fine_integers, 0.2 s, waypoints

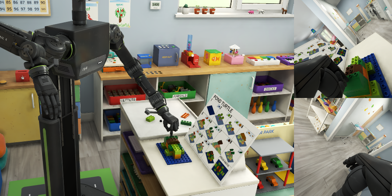R 277 -442 421, -1 0 -100, 92 -39 0, 81, tips 13 -10 103, 18 89 104, 3 90 105, -11 90 102, -24 88 86. L 477 184 80, 30 -12 -95, -88 35 -32, 0, tips 17 -37 68, 15 -39 104, 5 -36 62, -8 -33 56, -19 -32 50. Base. Camera 1008 -1176 910, -41 82 -40, 88 47 5
27694,-44179,42079,-26154,-17351,70,8060,1258,-1039,10328,1773,8902,10426,334,8964,10527,-1051,8993,10217,-2364,8786,8575,47669,18415,8025,-16437,24302,-4025,0,1733,-3678,6777,1475,-3925,10432,524,-3643,6231,-820,-3339,5559,-1872,-3226,5008,0,0,0

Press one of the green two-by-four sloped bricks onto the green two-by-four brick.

27735,-44169,42056,-26151,-17351,77,8060,1252,-1034,10329,1776,8897,10428,330,8961,10529,-1056,8989,10218,-2368,8783,8577,47868,19280,9506,-16468,24380,-3783,0,1729,-3691,6780,1470,-4186,10518,519,-3629,6258,-845,-3316,5575,-1870,-3227,5000,1,1,0
